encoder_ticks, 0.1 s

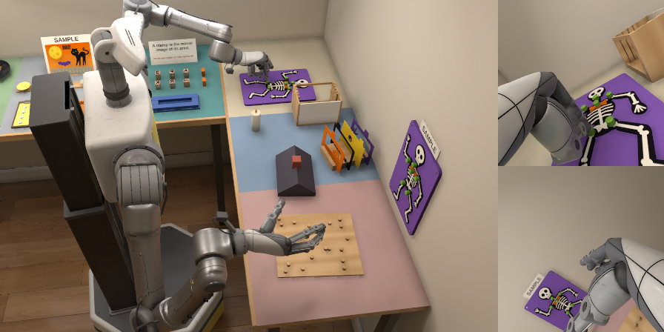R joints -9 26 54 144 -122 60 -93, 434 -403 295, 84 54 3, 54 -84 0, 104, tips 9 -10 133, 25 112 135, 7 113 135, -11 113 131. L joints 15 88 -29 109 -148 23 -116, 602 451 39, 44 -8 -90, -90 0 -44, 0, tips 22 -47 87, 20 -42 130, 6 -47 81, -11 -43 71. Torso joints 633. Base. Camera 148 -1020 1233, 16 64 -75, 97 -25 0
1950,2347,2663,3686,664,2732,995,104,9,-10,133,25,112,135,7,113,135,-11,113,131,2214,3052,1721,3285,362,2308,727,0,22,-47,87,20,-42,130,6,-47,81,-11,-43,71,633,0,0,2048

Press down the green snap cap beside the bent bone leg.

1949,2346,2662,3686,664,2731,993,104,9,-10,133,25,112,135,7,113,135,-11,113,131,2214,3052,1720,3284,362,2307,726,0,22,-47,86,19,-48,133,6,-47,81,-11,-43,72,633,0,0,2048
